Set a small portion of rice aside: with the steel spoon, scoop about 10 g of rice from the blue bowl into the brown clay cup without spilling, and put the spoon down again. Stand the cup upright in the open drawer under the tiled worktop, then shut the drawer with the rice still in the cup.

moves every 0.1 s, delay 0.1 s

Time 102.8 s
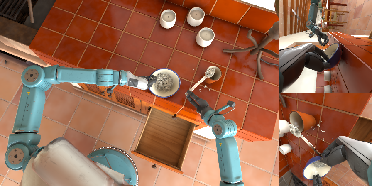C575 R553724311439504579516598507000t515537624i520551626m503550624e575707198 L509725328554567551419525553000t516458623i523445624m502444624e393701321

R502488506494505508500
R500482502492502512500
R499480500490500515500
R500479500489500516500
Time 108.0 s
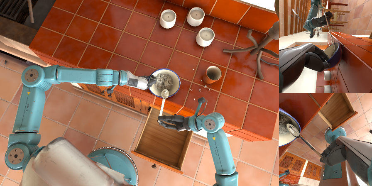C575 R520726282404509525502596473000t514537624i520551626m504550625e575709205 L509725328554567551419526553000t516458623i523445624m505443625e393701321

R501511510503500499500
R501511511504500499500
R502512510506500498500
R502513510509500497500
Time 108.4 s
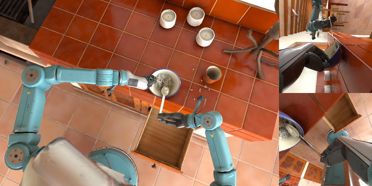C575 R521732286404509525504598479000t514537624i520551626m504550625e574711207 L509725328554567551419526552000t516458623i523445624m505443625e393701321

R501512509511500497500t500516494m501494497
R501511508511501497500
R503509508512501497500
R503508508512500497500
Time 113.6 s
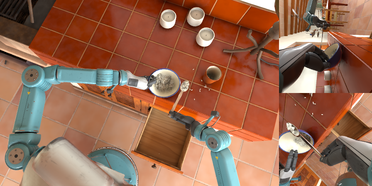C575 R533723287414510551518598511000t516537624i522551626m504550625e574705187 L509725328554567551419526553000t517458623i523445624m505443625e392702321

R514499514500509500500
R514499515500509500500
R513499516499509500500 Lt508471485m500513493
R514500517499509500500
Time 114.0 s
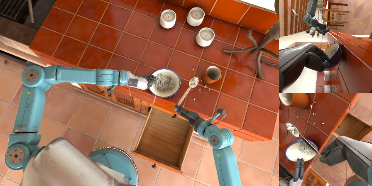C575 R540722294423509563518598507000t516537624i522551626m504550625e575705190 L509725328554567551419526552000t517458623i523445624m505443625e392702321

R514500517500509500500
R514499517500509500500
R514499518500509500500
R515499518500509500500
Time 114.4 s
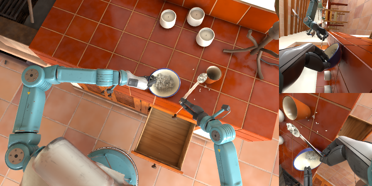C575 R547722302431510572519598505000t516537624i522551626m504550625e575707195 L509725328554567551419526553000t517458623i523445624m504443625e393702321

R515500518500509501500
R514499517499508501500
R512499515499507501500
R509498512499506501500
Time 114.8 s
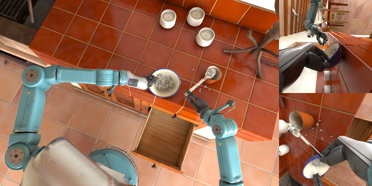C575 R553722309439510579518598502000t516537624i522551626m504550625e575708199 L509725328554567551419526553000t517458623i523445624m504443625e393702321

R506495507497504504500e500496509
R502491504494502508500
R501487502491502512500
R501485500490501514500
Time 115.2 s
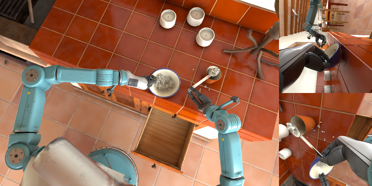C575 R555719312443510581509599494000t516537624i522551626m504550625e575707203 L509725328554567551419526553000t517458623i523445624m504443625e393702321

R501483500490500514500
R502483501490500515500
R503483503490500515500
R504483504490500515500
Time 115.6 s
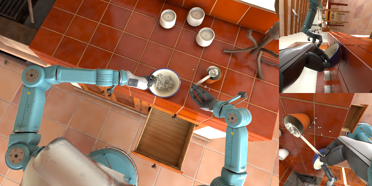C575 R556711312441509580484596478000t516537624i522551626m504550625e574705212 L509725328554567551419526552000t517458623i523445624m504443625e393702321

R505483504489500514500
R506483504489500514500
R507484506490500515500
R508485507490500515500
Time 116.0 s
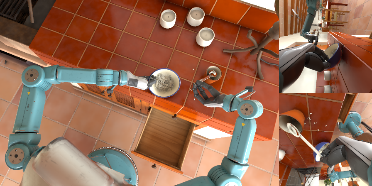C575 R558704314439507579463586464000t516537624i522551626m504550625e572702223 L509725328554567551419526553000t517458623i523445624m504443625e393702321

R508487506491500513500
R506490505493500509500
R504495503496500505500
R501499501499500502500
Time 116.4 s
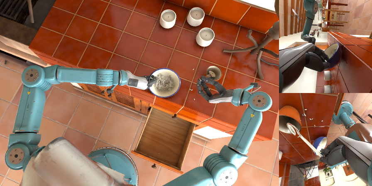C575 R561700316438507578452575455000t516537624i522551626m504550625e568698232 L509725328554567551419526553000t517458623i523445624m504444625e393702321

hold
hold
R496496497502500497500
R491492493504500494500
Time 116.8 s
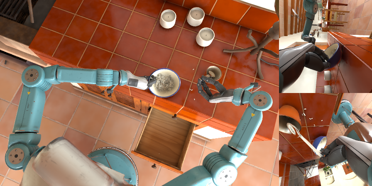C575 R560699316438506578452576456000t516537624i522551626m504550625e568698230 L509725328554567551419526553000t517458623i523445624m504444625e393702321

R487489489506499492500
R485490486507497492500
R484494480506493494500
R484500475505488496500t501518493i498489496
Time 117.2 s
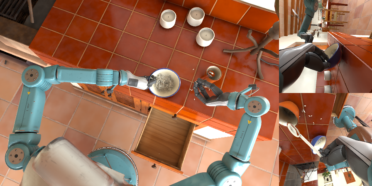C575 R555695311436507577462584461000t516537624i522551626m504550625e571699224 L509725328554567551419526553000t517458623i523445624m504444625e393702321

R484504471505484497500
R485505469505482497500
R486506468504482497500
R486507469504482497500e503502488
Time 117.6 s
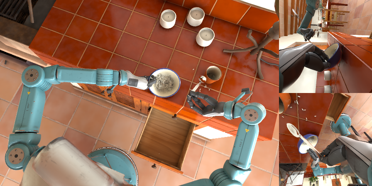C575 R546697296419506558477589460000t516537624i523550626m504550625e574702215 L509725328554567551419526553000t517458623i523445624m504444625e393702321

R487507471505481497500e502502490
R488507473505481498500e502501493
R488506475504481498500e501502496
R489506476504482497500
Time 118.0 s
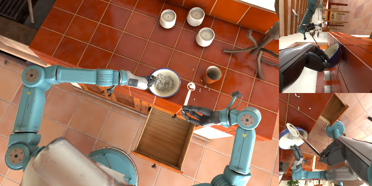C575 R540700283406506534491592461000t516537624i523550626m504550625e574702212 L509725328554567551419526552000t517458623i523445624m504444625e392702321

R487508479504484497500
R482511483504486498500
R472518491504491498500
R464523498503496498500
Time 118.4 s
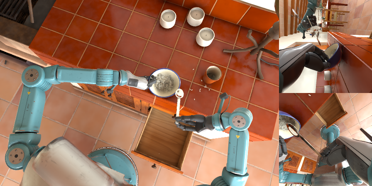C575 R532706276402508516502594466000t516537624i523550626m504550625e575705209 L509725328554567551419526553000t517458623i523445624m504444625e393702321

R463526502502500499500
R466527505502502500500
R476527507501502500500
R487526509
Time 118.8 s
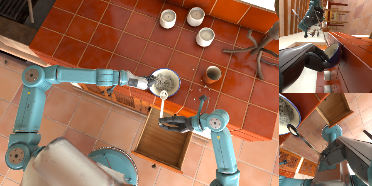C575 R518717277402508516503595469000t516537624i523550626m504550624e574709209 L509725328554567551419526553000t517458623i523445624m504444625e393702321

R495522510499501500500
R498517509
R500514508
R501513508501501500500 Lt507472485
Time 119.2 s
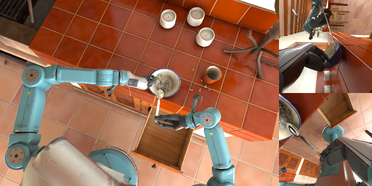C575 R516724281402508517503595468000t516537624i523550626m504550625e574712211 L509725328554567551419526553000t517458623i523445624m504444625e393702321

R502512510503501499500
R501511511504500499500
R501511511506500499500
R502512510507500498500
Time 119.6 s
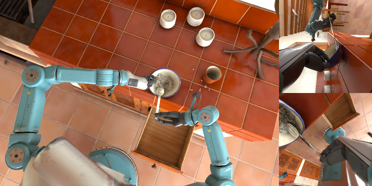C575 R517729285402508518503596472000t516536624i523550626m504550625e573714213 L509725328554567551419526553000t517458623i523445624m504444625e393702321

R502512508509500498500e500501497
R501512508511500498500
R501510508512501497500
R500508507512501497500
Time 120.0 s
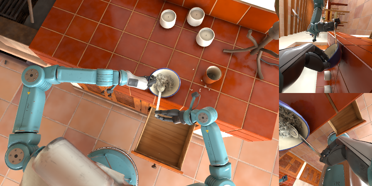C575 R518735289402509519507599488000t516536624i523550626m504550625e573716211 L509725328554567551419526553000t517458623i523445624m504444625e393702321

R501507508512500497500
R501507509512500497500
R501505509511500498500
R501503509509500498500
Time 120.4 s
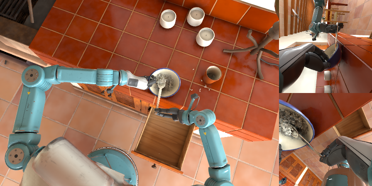C575 R518738293403510521511599504000t516536624i523550626m504550625e573717210 L509725328554567551419526553000t517458623i523445624m504444625e393702321

R501502510508500498500
R501500510507501499500
R501497506505501499500
R501494503503500499500
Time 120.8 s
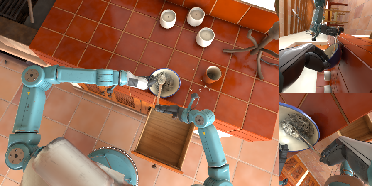C575 R518738297403510522513598515000t516536624i523550626m504550625e572718210 L509725328554567551419526552000t517458623i523445624m504444625e393702321

R500493501502500500500
R500492499i497489495
R500493498501500501500
R500494498502499501500
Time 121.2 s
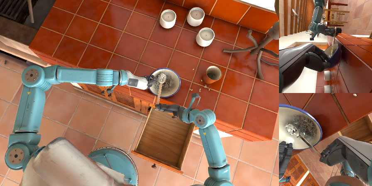C575 R519734297403509522513598517000t516537624i521551626m504549624e573717210 L509725328554567551419526553000t517458623i523445624m504444625e393702321

R500496496504499502500
R501497494505500503500
R501497493504500503500
R500495493501499500500
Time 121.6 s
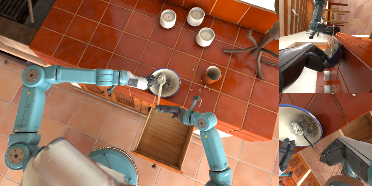C575 R519733295403505522510597523000t516537624i521552626m504549624e573717206 L509725328554567551419526553000t517458623i523445624m504444625e393702321

R500490492496500494500
R501486491493501490500
R501488491495501495500
R501493491499500503500
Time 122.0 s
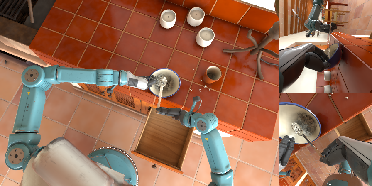C575 R519729291404515522518597517000t516537624i521552626m504549624e574714206 L509725328554567551419526553000t517458623i523445624m504444625e393702321

R502495489501500505500
R503494488 Lt506472486i496520490
R503492488501499501500
R502494489
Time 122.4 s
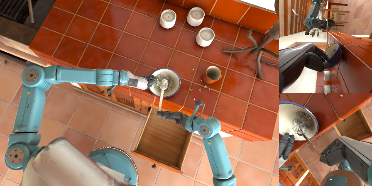C575 R520726286403510522514597517000t516537624i521552626m504549624e574712200 L509725328554567551419526553000t517458623i523445624m504444625e393702321

R501497493
hold
Rt499517493
hold
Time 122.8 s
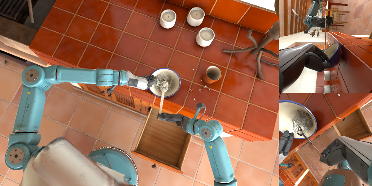C575 R520725284403510522514598518000t516537624i521552626m504549624e575711198 L509725328554567551419526553000t516458623i523445624m504444625e393702321

hold
hold
hold
hold
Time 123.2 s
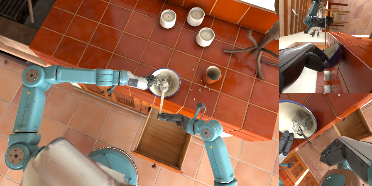C575 R520725284403510521513598518000t516537624i521552626m504549624e575711198 L509725328554567551419526553000t516458623i523445624m504444625e393702321

R502499500502501499500
R504498499504501499500
R506498499505501499500
R506498499505500498500
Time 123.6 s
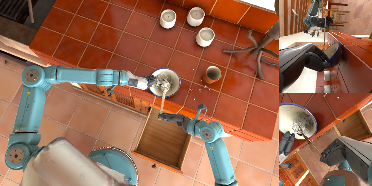C575 R521724284403510523515597521000t516537624i521552626m504549624e575711197 L509725328554567551419526553000t516458623i523445624m504444625e393702321

R505498500505501498500
R505498500505501499500
R506499499504502499500
R508499499503503499500
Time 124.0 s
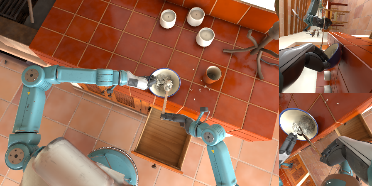C575 R524724284404511525518594528000t516537624i521552626m504549624e575710193 L509725328554567551419526553000t516458623i522445624m504444625e393702321

R509498498502504499500
R510498498502505500500
R511499498501506500500t498517494i499487495
R511500498501507500500
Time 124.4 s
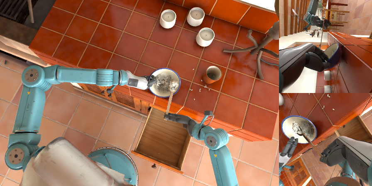C575 R528723284406510531520594529000t516537624i521552626m504549624e574708189 L509725328554567551419526553000t516458623i523445624m504444625e393702321

R511499500501507500500
R511499501500507500500
R511499504500508500500
R510500506500508500500
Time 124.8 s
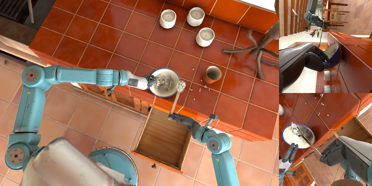C575 R533723284410510543523593527000t516537624i522551626m504549624e574705184 L509725328554567551419526553000t516458623i523445624m504444625e393702321

R509500508500508500500
R509500510500508500500
R509500511500508500500
R509500512501508500500
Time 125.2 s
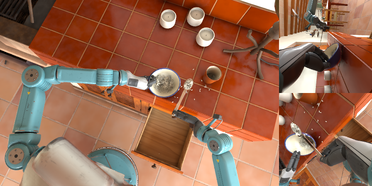C575 R537723289416510553526594524000t516537624i522551626m504549624e574705185 L509725328554567551419526553000t516458623i523445624m504444625e393702321

R509500513501508500500
R509500513500508500500
R510500513500509500500
R510500513500509500500
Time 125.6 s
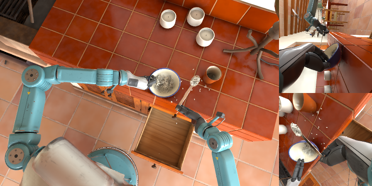C575 R541723294422510561528594521000t516537624i522551626m504549624e574706186 L509725328554567551419526553000t516458623i523445624m504444625e393702321

R510500514500508501500
R510499514500508501500
R510499514500508500500
R510500514500509500500
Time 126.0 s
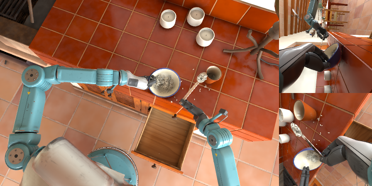C575 R547723301431509571530594517000t516537624i522551626m504549624e574708191 L509725328554567551419526553000t516458623i523445624m504444625e393702321

R510500515500509500500e501500509
R511500515500508500500
R511499515500508500500t498518493m501495498
R510500514500508501500
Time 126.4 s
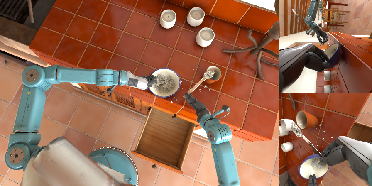C575 R552723308440509579532594513000t515537624i522551626m504549624e575709195 L509725328554567551419526552000t516458623i522445624m504444625e393702321

R508498512499507502500
R506496509497505504500
R503491505495503507500
R500487501492501511500
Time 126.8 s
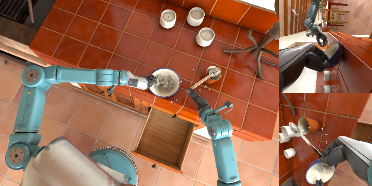C575 R555722312445509583528596508000t515537624i522551626m505550625e575710198 L509725328554567551419526553000t516458623i522445624m504444625e393702321

R500484500490500513500
R500483501490500514500
R502483501490500515500
R503483502489500515500
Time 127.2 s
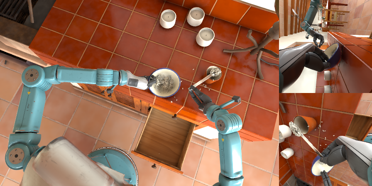C575 R555714312444509582505600492000t515537624i522551626m505550625e575708206 L509725328554567551419526553000t516458623i522445624m504444625e393702321

R504482503489500515500
R504482504490500515500
R506482505490500515500
R507483506489500515500
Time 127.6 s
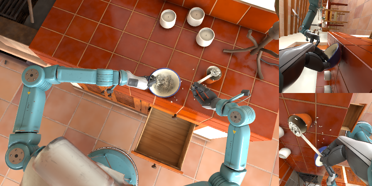C575 R557706313442509581483596477000t515537624i522551626m505550625e573706216 L509725328554567551419526553000t516458623i522445624m504444625e393702321

R508484506489500514500
R509485507490500514500
R508488506492500512500
R506491505494500509500
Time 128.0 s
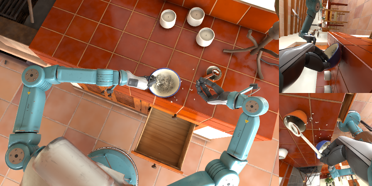C575 R561700316439508579464586463000t515537624i522551626m505550625e570701227 L509725328554567551419526553000t516458623i522445624m504444625e393702321

R504495503496501505500
hold
R500500500500500500500t500518493m499494496
hold
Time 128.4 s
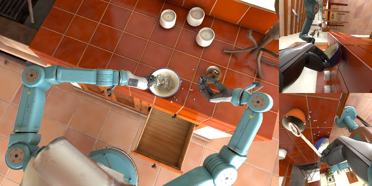C575 R561699316440508579459582461000t515537624i522551626m505550625e569700230 L509725328554567551419526553000t516458623i522445624m504444625e393702321

hold
hold
R495497496501499499500t500522491i498484494m501492496
R489493491502498498500t501523490i498484493
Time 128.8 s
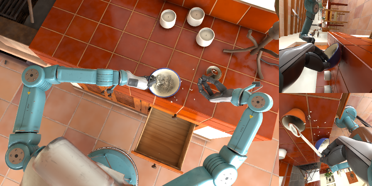C575 R561698316439508579460583461000t515537624i521551626m503549624e569700229 L509725328554567551419526553000t516458623i522445624m504444625e393702321

R484491486503497498500i498483493m502491495
R482492482503494498500t501524490i501485494
R483496477503489498500
R484502472504485497500m500493496
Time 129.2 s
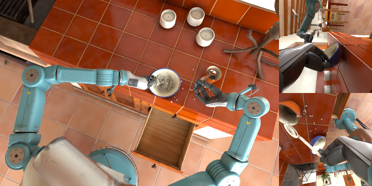C575 R554695310434507575465586462000t515536624i522549625m506549624e571701225 L509725328554567551419526553000t516458623i522445624m504444625e393702321

R485505469504482497500
R485505469504481498500 Lt505473486i497519490
R486505470504481498500
R487506471504481497500e502502490
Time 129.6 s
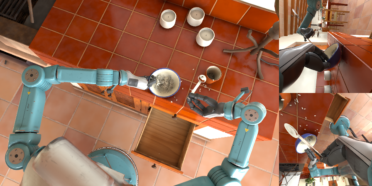C575 R547697296418506556479589460000t515536624i521549625m506549624e573704219 L509725328554567551419526553000t516458623i523445624m504444625e393702321

R488506472504481497500e502501492
R489506474504481498500e501502495
R490507477504481498500e500503498
R488507479505482497500e501500496
